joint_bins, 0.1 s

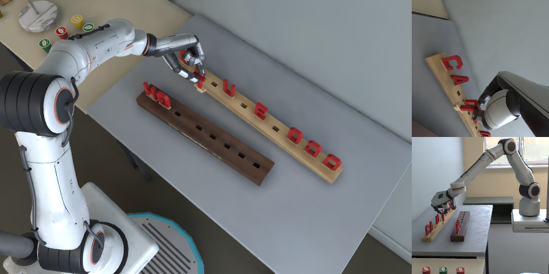R joints -34 26 102 -88 66 46, 661 156 148, 7 -64 -76, 100 3 7, 0, tips 21 50 176, 23 77 178, 9 64 89, -15 61 79, -31 59 72. Torso joints 530. Base. Camera 193 -308 1035, 31 30 -90, 66 -75 -2

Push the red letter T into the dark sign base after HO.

122 118 142 127 130 132 0 128 128 128 128 128 128 128 128 128 128 128 128 128 128 128 128 128 128 128
